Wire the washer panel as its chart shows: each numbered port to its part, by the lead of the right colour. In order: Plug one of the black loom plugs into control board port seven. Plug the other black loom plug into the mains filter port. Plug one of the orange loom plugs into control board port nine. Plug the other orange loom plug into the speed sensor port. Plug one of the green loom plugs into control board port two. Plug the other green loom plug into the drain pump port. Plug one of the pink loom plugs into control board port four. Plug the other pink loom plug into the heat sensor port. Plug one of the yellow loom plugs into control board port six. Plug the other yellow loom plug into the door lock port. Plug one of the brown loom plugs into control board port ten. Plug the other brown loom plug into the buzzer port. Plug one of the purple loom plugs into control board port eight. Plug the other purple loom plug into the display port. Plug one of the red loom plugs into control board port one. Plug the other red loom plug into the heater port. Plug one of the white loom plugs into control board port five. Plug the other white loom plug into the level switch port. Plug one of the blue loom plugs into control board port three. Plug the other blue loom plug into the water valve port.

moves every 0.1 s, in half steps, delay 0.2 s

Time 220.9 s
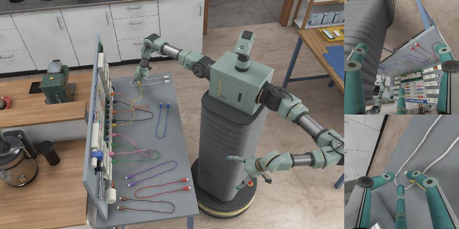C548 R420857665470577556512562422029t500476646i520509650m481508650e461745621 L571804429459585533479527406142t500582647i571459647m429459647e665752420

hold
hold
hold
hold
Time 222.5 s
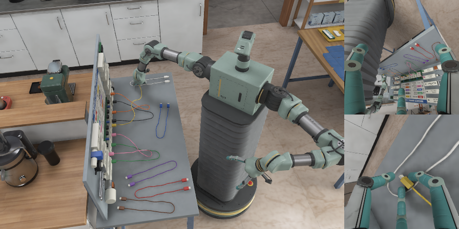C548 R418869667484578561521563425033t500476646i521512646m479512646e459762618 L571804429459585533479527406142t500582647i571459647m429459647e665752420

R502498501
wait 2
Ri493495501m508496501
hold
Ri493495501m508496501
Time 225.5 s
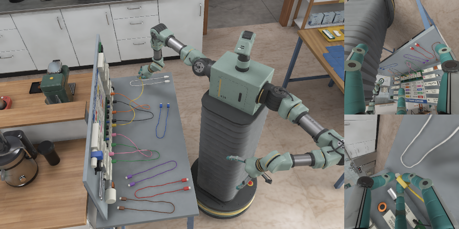C548 R424848658433569528514549414016t500476646i512503648m489503648e471739631 L571804429459585533479527406142t500582647i571459647m429459647e665752420

R477506465502456499500
R471510467509458495500
R470512469512460492500
R468516470516460491500
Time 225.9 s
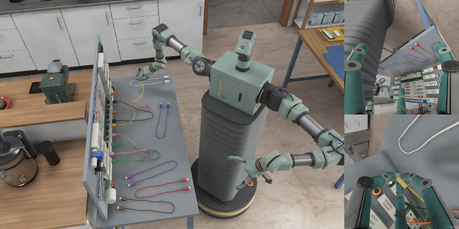C548 R420849651426567507536548420016t500476646i512503648m489503648e471742631 L571804429459585533479527406142t500582647i571459647m429459647e665752420

R469518472519460492500
R469524474521462494500
R469530474523464493500
R467542472529470491500
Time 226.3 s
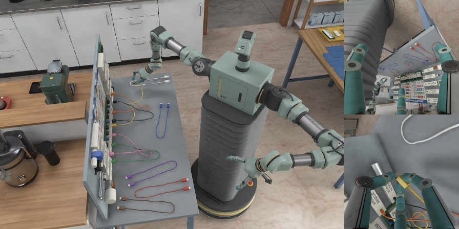C548 R414853645430571496556553436016t500476646i512503648m489503648e467745628 L571804429459585533479527406142t500582647i571459647m429459647e665752420

R466554471533476492500
R473560473527484494500
R482558482520492496500
R491546492512496498500
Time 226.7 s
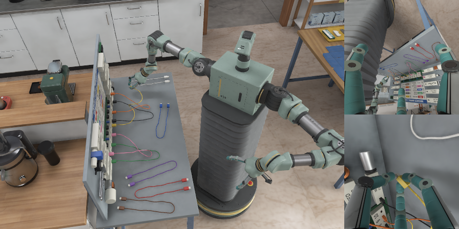C548 R408861640434575497569559458016t500476646i512503648m489503648e463752624 L571804429459585533479527406142t500582647i571459647m429459647e665752420

R497532497
R501516502
R502504501
hold
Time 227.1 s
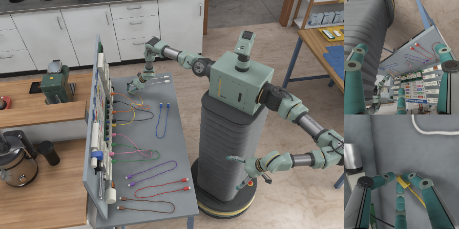C548 R406870638435576500571561464016t500476646i512503648m489503648e460759621 L571804429459585533479527406142t500582647i571459647m429459647e665752420

hold
hold
hold
R514482504
R528462508
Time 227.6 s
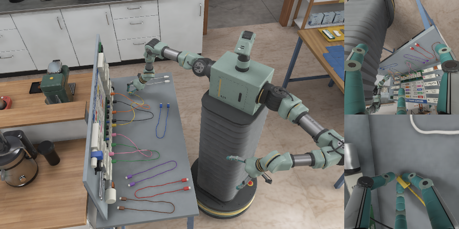C548 R406870638435576500571561464016t500476646i512503648m489503648e460759620 L571804429459585533479527406142t500582647i571459647m429459647e665752420

R546436513498502501500
R560418513496502501500
R569404515493504504500
R571398514491506505500e553400538
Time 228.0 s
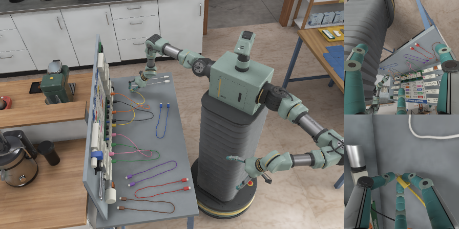C548 R412861640435576500570561463016t500476646i512503648m489503648e464749625 L571804429459585533479527406142t500582647i571459647m429459647e665752420

R569394515489508505500
R566392511487508506500
R564390510487508506500
R559388507488508508500
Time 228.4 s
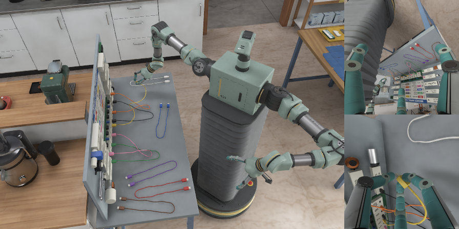C548 R425843642432574499567561457016t500476646i512503648m489503648e474731631 L571804429459585533479527406142t500582647i571459647m429459647e665751420

R552384507490508507500
R545382505490506507500
R539380505487506506500
R530380503487506506500e580406480
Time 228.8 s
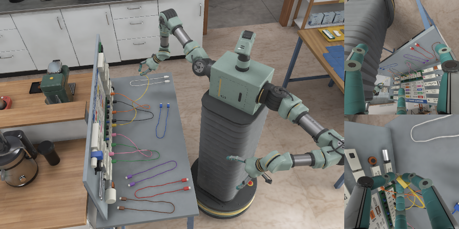C548 R434822643429570498561560449016t500476646i512503648m489503648e488713633 L571804429459585533479527406142t500582647i571459647m429459647e665751420

R521378502490506507500e570410468
R511382501492506507500e543414447
R502396499e517426438
R498422499e495444441
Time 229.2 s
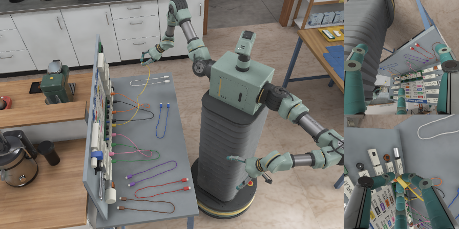C548 R438801644426567497557560443016t500476646i512503648m489503648e501696628 L571804429459585533479527406142t500582647i571459647m429459647e665751420

R496454499e490468461
R499478502
hold
R502498506498500501500
